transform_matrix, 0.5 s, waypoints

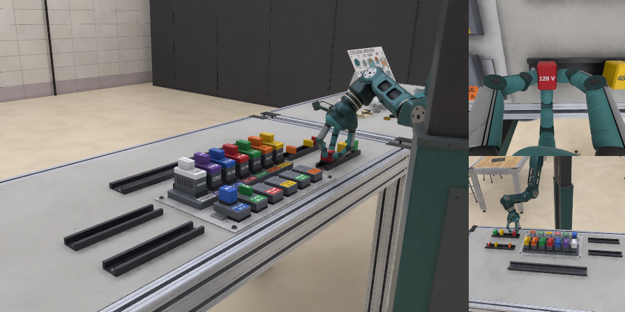R 361 293 846, 9 19 -98, 60 -79 -10, 19, tips 0 -20 151, 18 10 152, -10 6 148. Base. Camera -934 197 1245, 91 28 -31, 30 -95 2
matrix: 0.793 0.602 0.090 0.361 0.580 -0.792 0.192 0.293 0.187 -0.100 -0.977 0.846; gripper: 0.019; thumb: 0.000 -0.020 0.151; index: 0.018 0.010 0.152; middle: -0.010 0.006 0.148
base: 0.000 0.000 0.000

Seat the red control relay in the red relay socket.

matrix: 0.790 0.608 0.078 0.327 0.586 -0.787 0.193 0.303 0.178 -0.106 -0.978 0.876; gripper: 0.004; thumb: 0.000 0.005 0.136; index: -0.015 -0.010 0.126; middle: 0.010 -0.006 0.134
